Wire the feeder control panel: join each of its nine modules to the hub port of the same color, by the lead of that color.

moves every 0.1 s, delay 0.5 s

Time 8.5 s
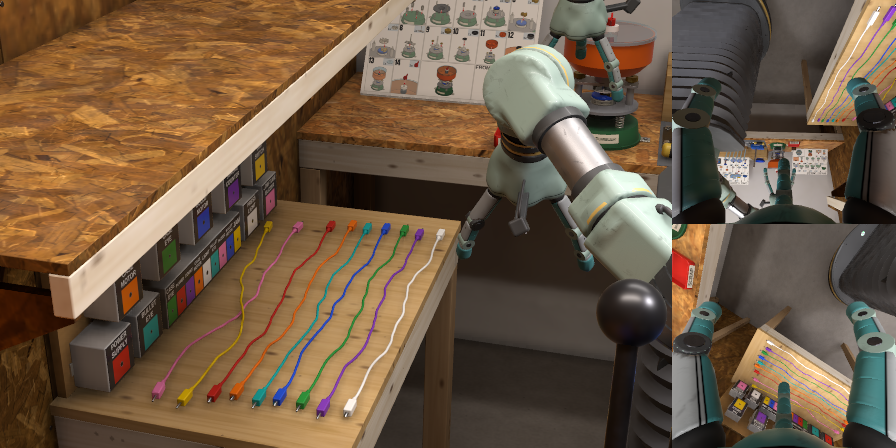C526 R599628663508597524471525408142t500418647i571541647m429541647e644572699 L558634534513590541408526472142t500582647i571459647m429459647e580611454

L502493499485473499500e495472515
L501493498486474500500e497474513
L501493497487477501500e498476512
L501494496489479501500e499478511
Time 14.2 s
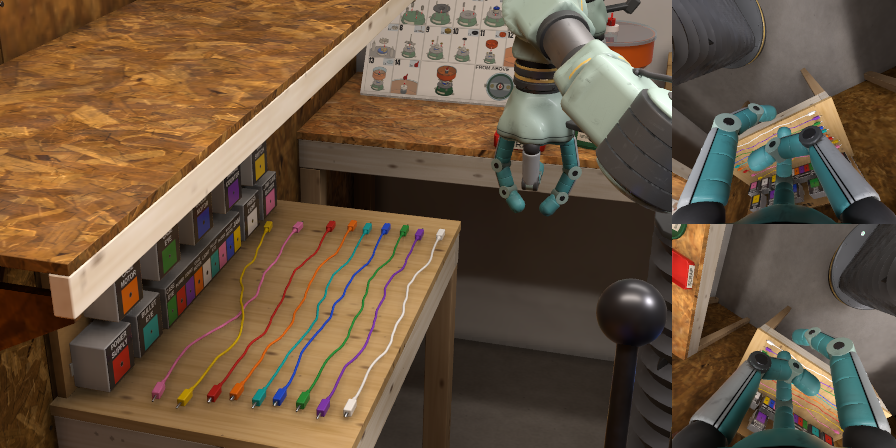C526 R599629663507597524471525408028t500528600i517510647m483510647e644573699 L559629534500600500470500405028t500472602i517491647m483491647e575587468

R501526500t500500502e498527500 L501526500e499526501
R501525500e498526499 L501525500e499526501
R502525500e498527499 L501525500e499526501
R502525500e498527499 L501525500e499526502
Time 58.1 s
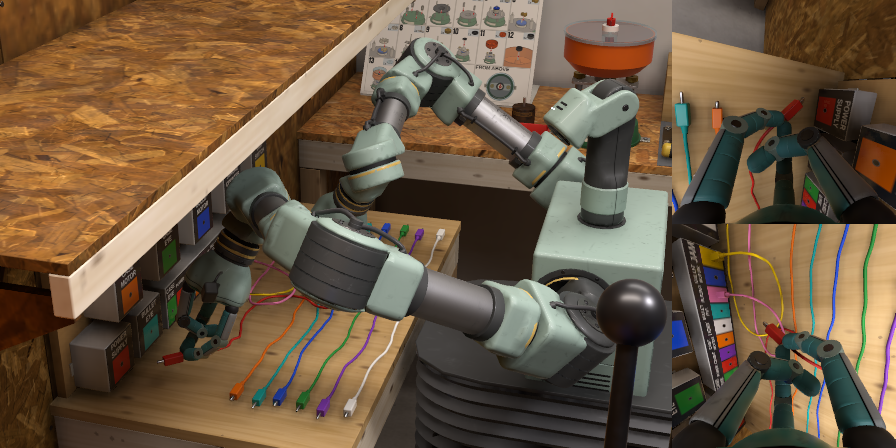C526 R486693623458584534556553437013t500528601i508502645m493502643e537628667 L445695562453586482418449474014t500472600i507496643m493496643e502636509

R458512498498483502500 L486506503501526499500
R472510504499489502500 L489505504501520499500
R483507506499493502500 L492503503501515500500
R492504504
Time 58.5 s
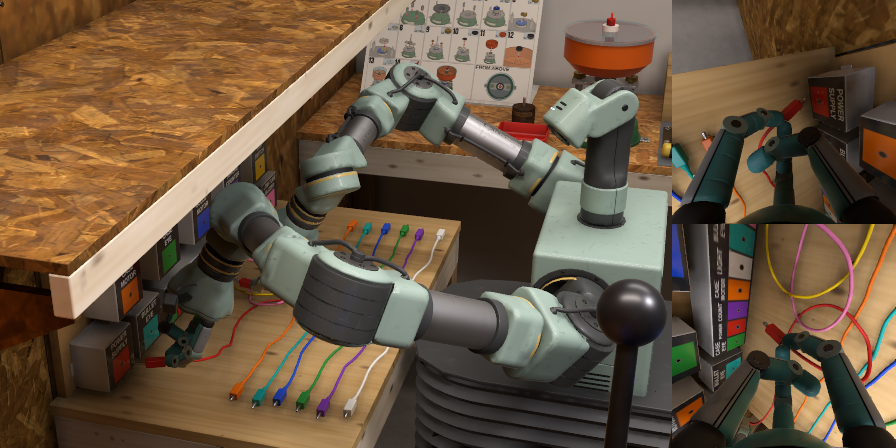C526 R463697614449584517572553455013t500528601i507502645m493502643e530638664 L439697561452588500412452503014t500472601i507496643m493496643e503643500

hold
L501499500500501500500
hold
hold
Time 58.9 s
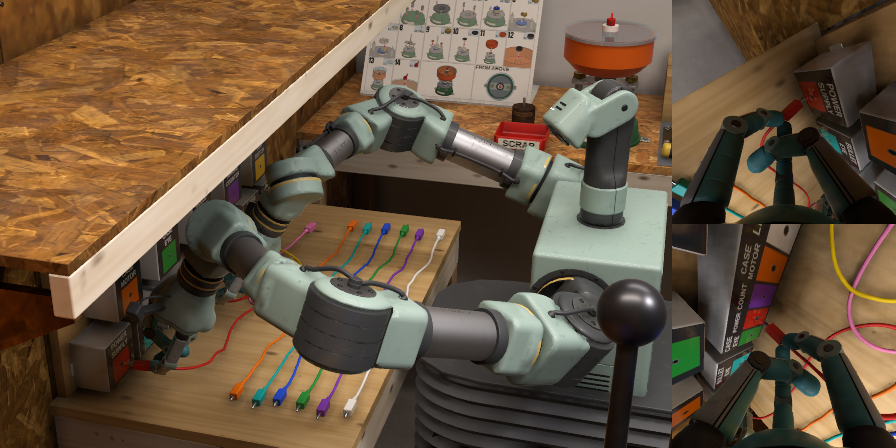C526 R451701613446584507578553466013t500528601i507502645m493502643e526646665 L435699563455588513415453525014t500472600i507496643m493497643e503647497

hold
R498499501500497501500 L498500502500503501500
R496499500500495502500 L495501504501505502500
R495500499 L495502505501505502500
R496501498 L497503505
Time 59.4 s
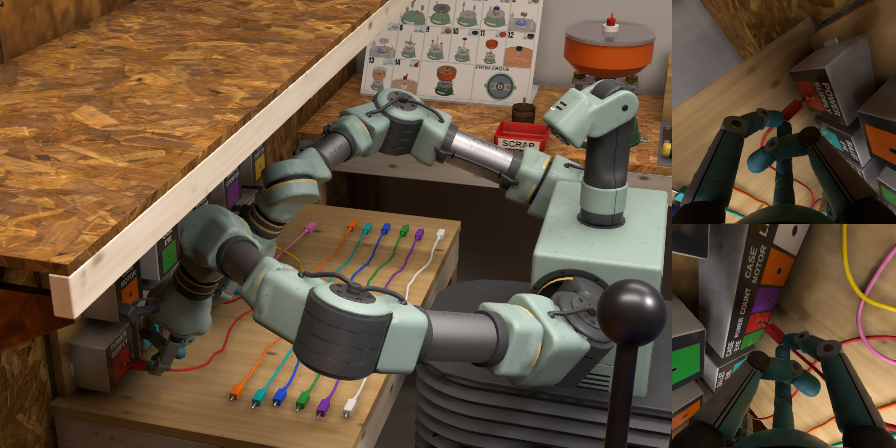C526 R450701614445583506577554467013t500528601i507502645m493502643e526647666 L435699563455588515416453527014t500472600i507496643m493497643e503648497

R497502498 L499503504
R497502498 L500502504
L499501504
R497500501 L498500503
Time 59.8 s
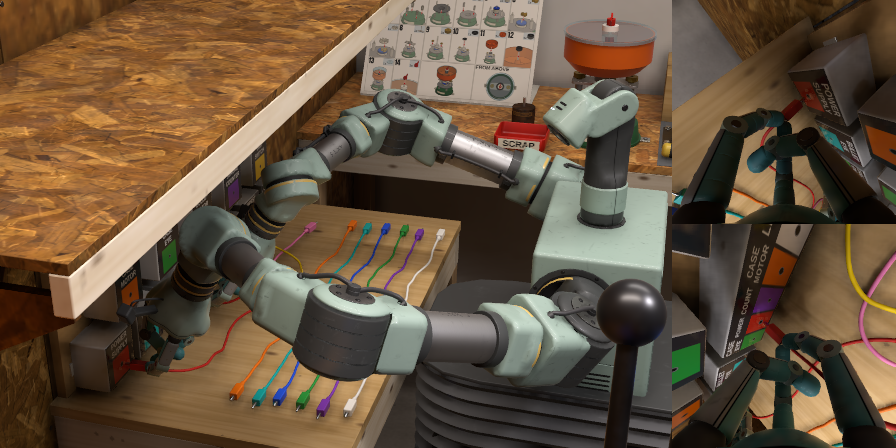C526 R449702614444583504578555469013t500528601i507502645m493502643e526648667 L433700563455587517418452530014t500472600i507496643m493497643e502649497

R497498502 L497498502
R496497503 L496496501
R497496503t500500501
Rt500500502
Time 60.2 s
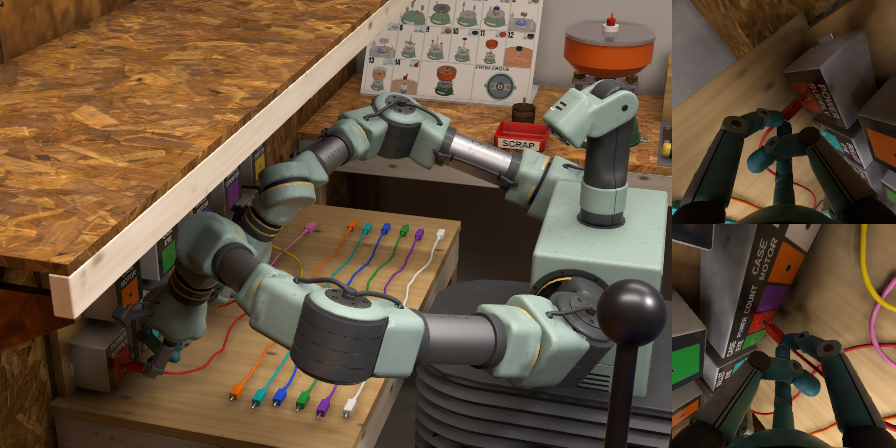C526 R448703613443582503578555470013t500528601i507502645m493502643e525649666 L433702565454587518419451531014t500472600i507496643m493497643e501650497

hold
Ri491496496m509495494 L499498501
Rt500500498
hold
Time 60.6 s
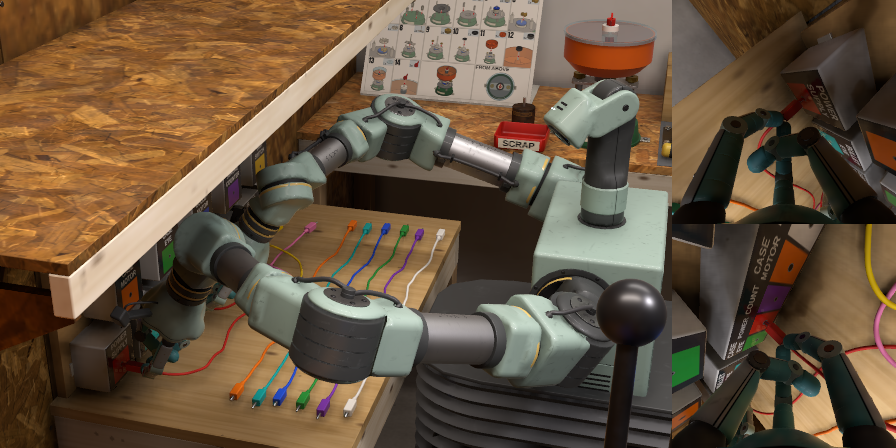C526 R447702613443582503578555470014t500528601i507504645m493503644e525649665 L432701565455587518418451531015t500472601i507494644m493495644e501650498

R498498504 L498498502
R496498506 L496497503
R493497507 L493496504
R491497508 L491496505t500500502
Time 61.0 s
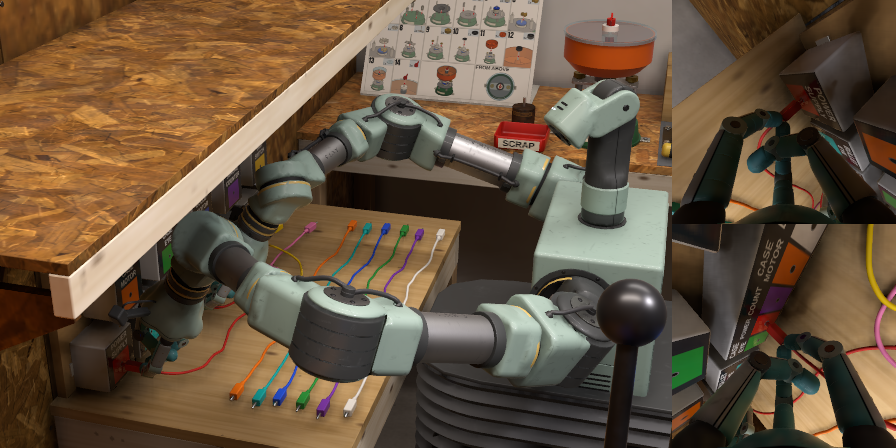C526 R447702613444582503578555470014t500528603i507505645m493504644e525649665 L431701565455587518418451531015t500472600i507493644m493494644e501650498

R489497508 L488497505i494504497
R487498509 L487498505t500500499i494506496
R486499509t500500502 L487498505i495508496m509508494
R487500507 L487498505i495510496m508509494
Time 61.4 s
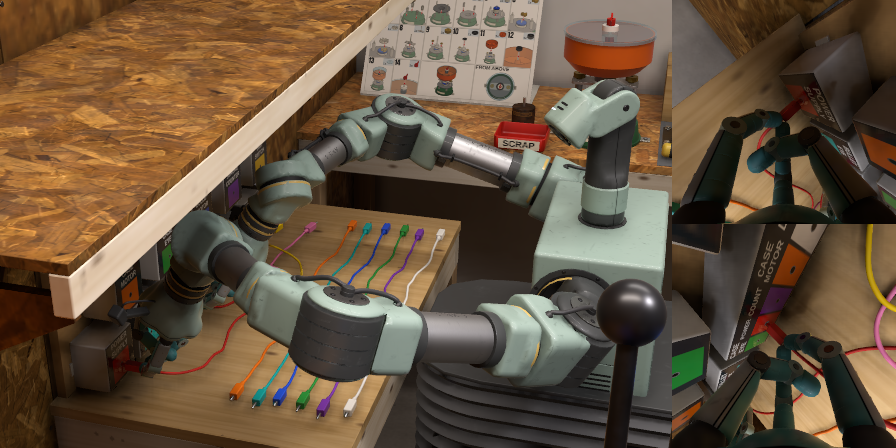C526 R447702614444583503578555470014t500528600i507505645m492504644e525649666 L431701565455587518418451531016t500472600i507492644m493494644e501650499

R491499506t500500499 L492499504
R495501505 L496500502
R500502502 L501501500
R504503499 L506502498
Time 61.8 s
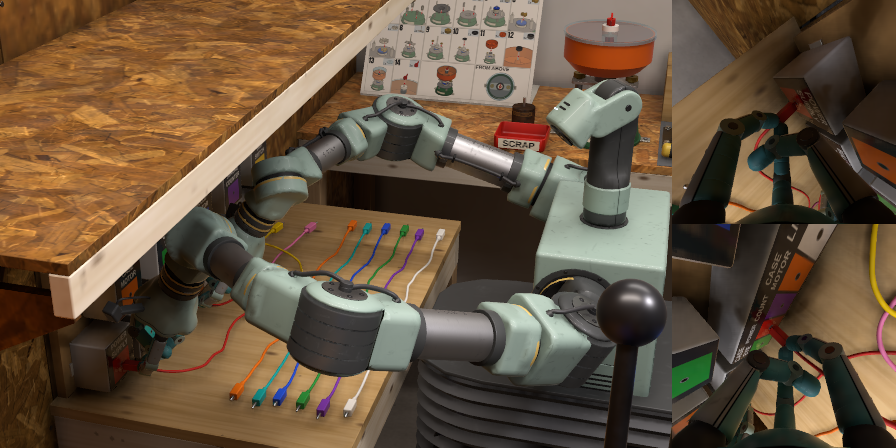C526 R445701615444583503579554470017t500528601i507508646m492507645e525650665 L429700566455588518418452531020t500472601i507488644m492491644e499650502

R506503498 L508501498
L506500498
R503500500 Lt500500502
Rt500500502m510496494 Lt500501500i493503497m507503496
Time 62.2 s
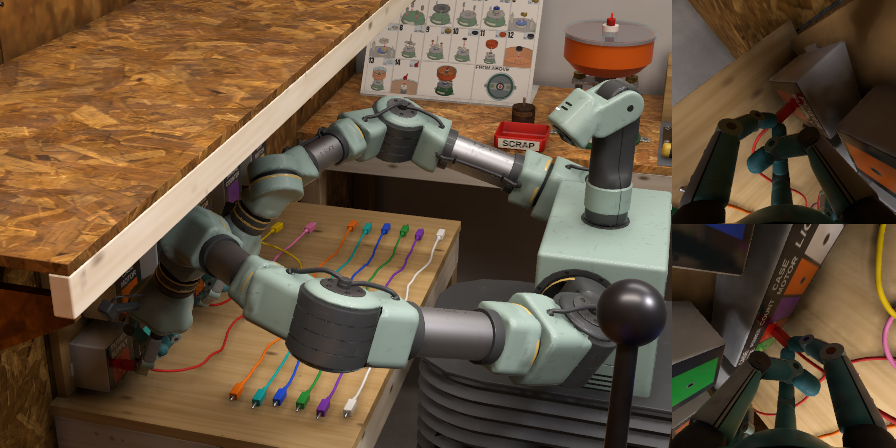C526 R444701615444583503579554470019t500528600i507510646m492509645e525650665 L428700566455588518418452531021t500472600i508487645m493490644e499650502

Ri492498496 Lm507502496
Lt500500499
Rt500500498 Li508496499m491495501
L501498501i508495499m492495499
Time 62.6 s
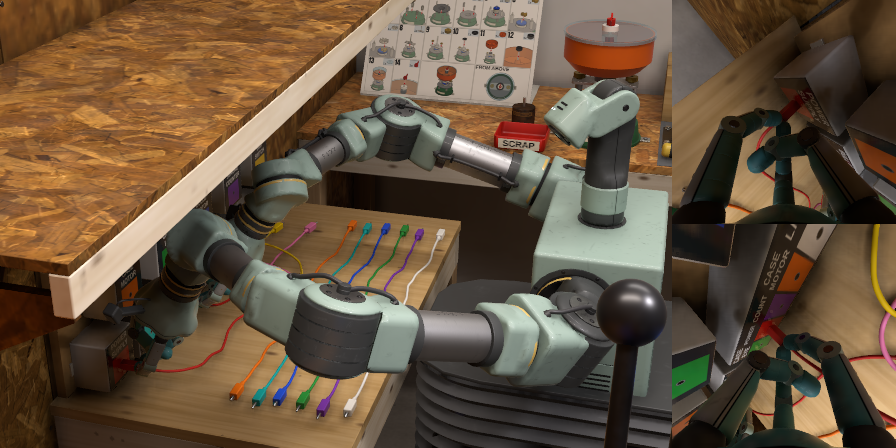C526 R446702614443582503578555470013t500528600i507503645m492503644e525649666 L430701566455587518418451531015t500472600i509494644m493496643e500650500

Lt500500501i508495499m492496499
Lt500500502i507496502m492495502
Li503499503m496497504
Li501500503m499499504
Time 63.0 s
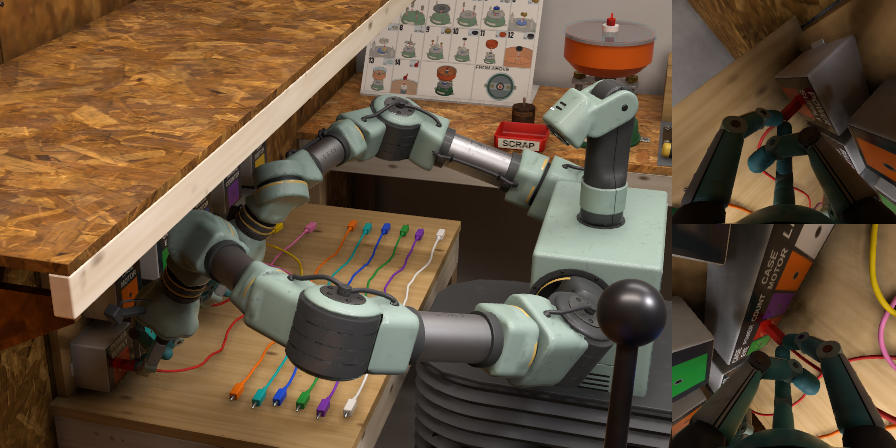C526 R446702614443582503578555470013t500528602i507503645m492503644e525649666 L430701566455587518419451531014t500472600i508495644m493496643e500650499

Li499501502
hold
hold
hold
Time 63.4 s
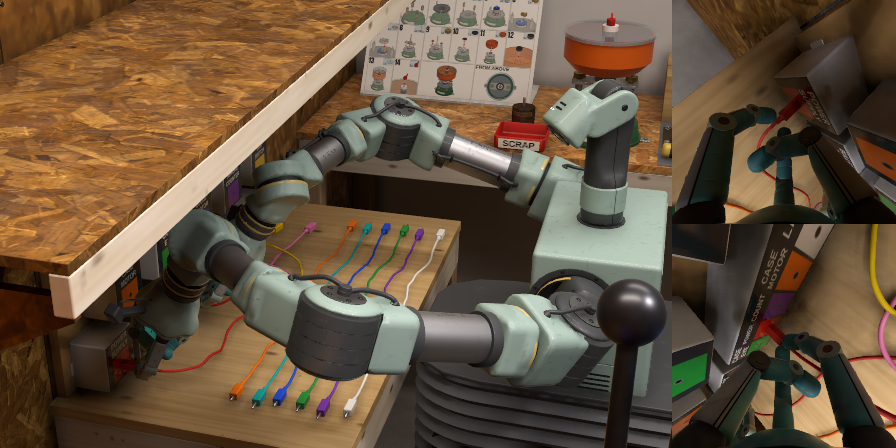C526 R446702614443582503578555470013t500528600i507503645m492503644e525649666 L430701566454587518419451531029t500472602i517489644m483491643e500650499

hold
hold
hold
hold
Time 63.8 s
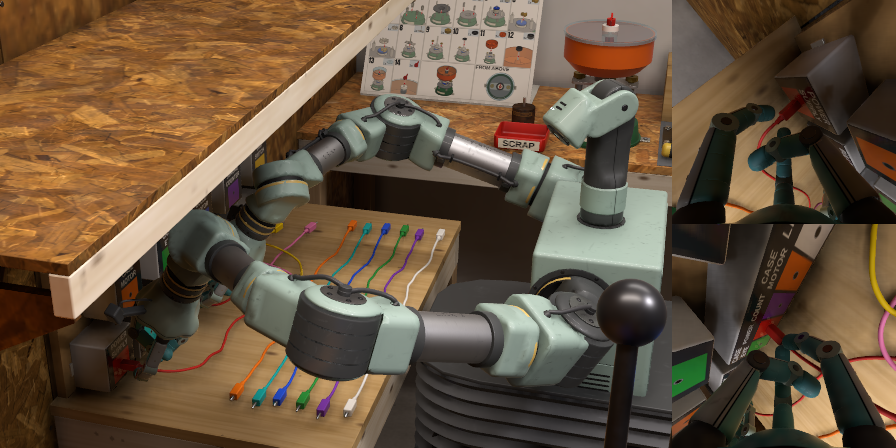C526 R446702614443582503578555470013t500528600i507503645m492502644e525649666 L430701566454587518419451531029t500472602i517490646m483490646e500650499

L501498501
hold
hold
hold
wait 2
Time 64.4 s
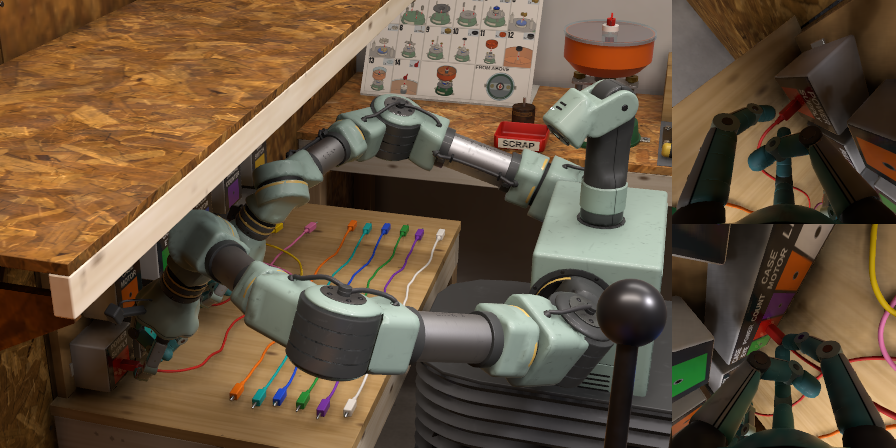C526 R446702614443582503578555470013t500528600i507503645m492502644e525649666 L430701566454587518419451531029t500472602i517490646m483490646e500650499

Ri507504499m494504499
Ri508505500m492505500
Ri508505499m492505499
Ri509505501m491505501
Rt500500501i505503502m496503503
Ri502502502m499502503
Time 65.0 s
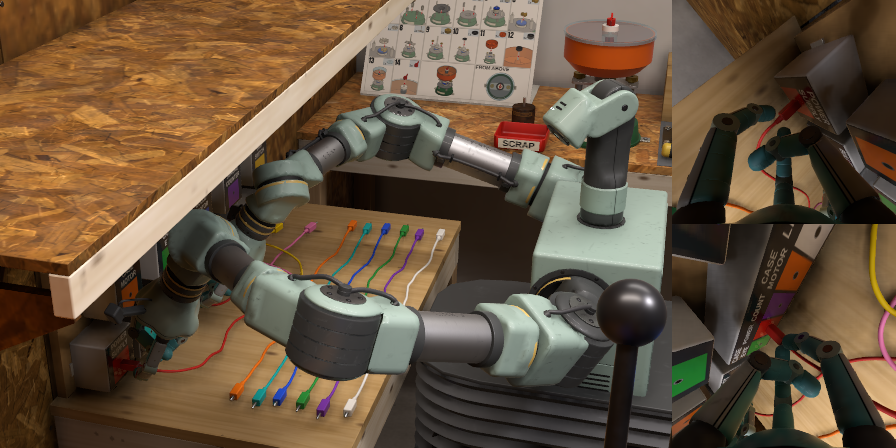C526 R446702614443582503578555470013t500528600i507503645m492503644e525649666 L430701566454587518419451531029t500472602i517490646m483490646e500650499

Rt500500502i499500502
Rm502500501
hold
hold
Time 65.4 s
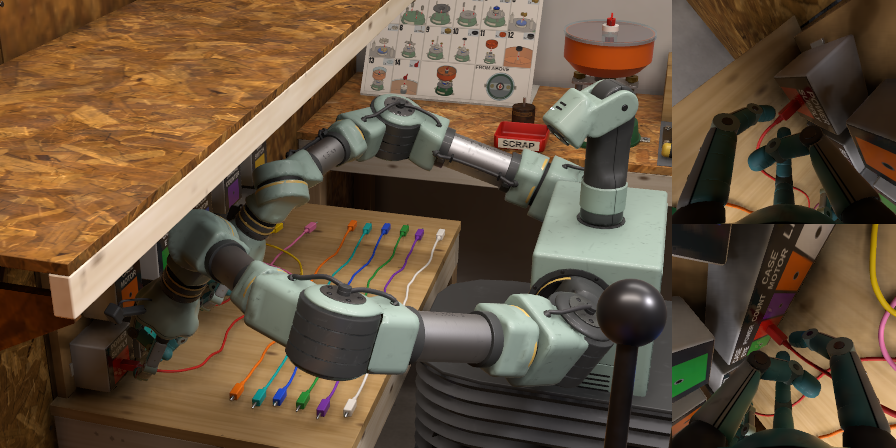C526 R446702614443582503578555470028t500528600i516509644m482508643e525649666 L430701566454587518419451531029t500472602i517490646m483490646e500650499

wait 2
R503495500 L503495500
R506491501 L506491499
R513485506501504500500 L513485499500496501500
R522482514501510499500 L521483498499491501500
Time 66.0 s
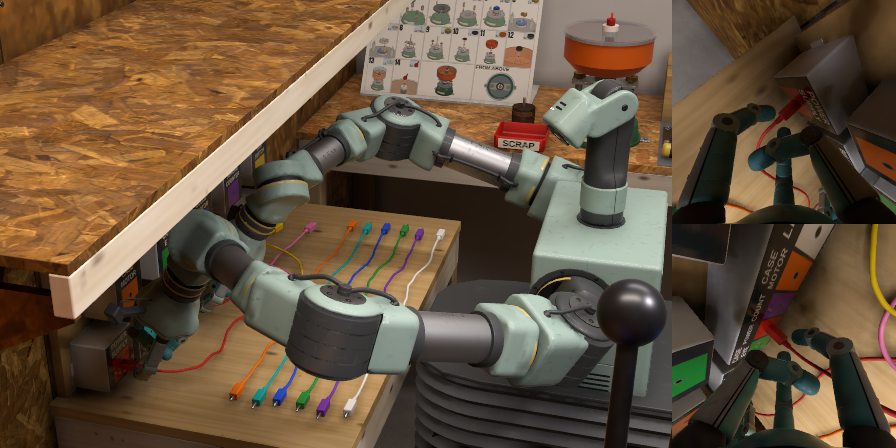C526 R446702614443582503578555470028t500528602i516509647m483510646e525649666 L430701566454587518419451531029t500472602i517490646m483490646e500650499

R533482528502518499500 L531484499499482502500
R542485541502526498500 L540487500499475502500
R548488551502531498500 L546491501499469502500
R551490555502534497500 L549493501499466502500
